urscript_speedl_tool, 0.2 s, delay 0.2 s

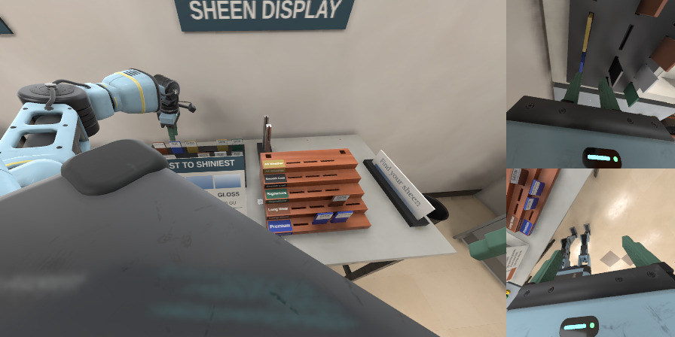R 362 245 42, 0 100 0, 84 0 -54, 110. L -351 448 615, -20 98 -2, 7 0 -100, 31. Base. Head 33 47. Camera 589, 0 73 68, 100 0 0

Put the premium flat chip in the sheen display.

speedl(in_tool([0.000, 0.000, 0.000, 0.00, 0.00, 0.00]), a=5) # right
rq_move(0) # right
speedl(in_tool([-0.003, -0.010, 0.068, 0.02, -0.02, 0.03]), a=5) # left
rq_move(183) # left
set_base([0.000, 0.000, 0.00])
set_head([0.00, 0.00])
